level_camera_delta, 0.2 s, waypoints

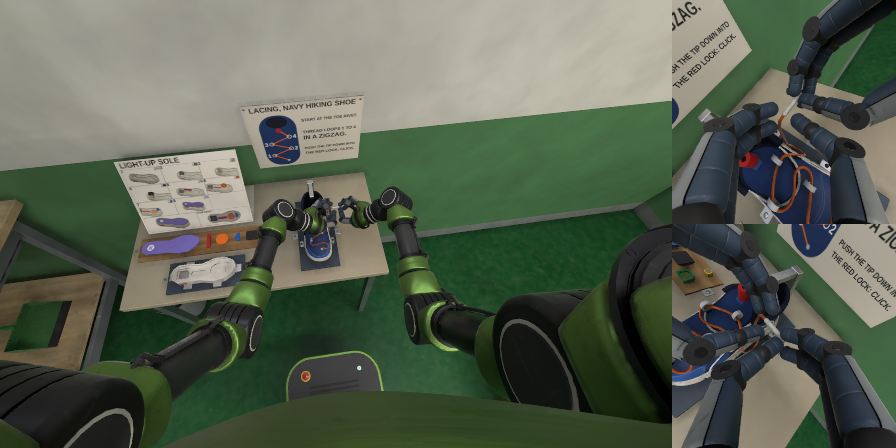R 24 829 543, -52 58 63, 48 -41 78, 0, tips 0 -9 145, 12 5 146, -12 2 144. L -20 831 536, 45 53 72, 64 37 -68, 13, tips 0 16 145, 12 -15 146, -12 -14 146. Base. Head -8 60. Camera 1003, 0 87 50, 100 0 0

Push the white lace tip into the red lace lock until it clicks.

R500500500t500504498i500491496m500500500 L502502502500500500501t500500500i500500500m500500500 B500500500
